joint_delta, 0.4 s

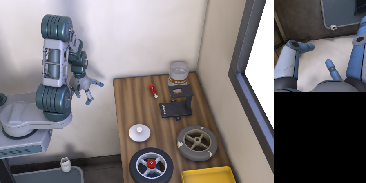R joints 9 -78 24 135 0 23 -55, 318 231 818, -1 -1 -100, -57 82 0, 51, tips 0 -35 157, 124 0 138, 0 35 157, -124 0 138. Torso joints 595. Base. Camera 385 -999 2074, 12 70 -71, 99 -17 0

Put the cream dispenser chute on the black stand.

R471527708451471367565501t500500500i500500500m500499500r500500500 B500500500
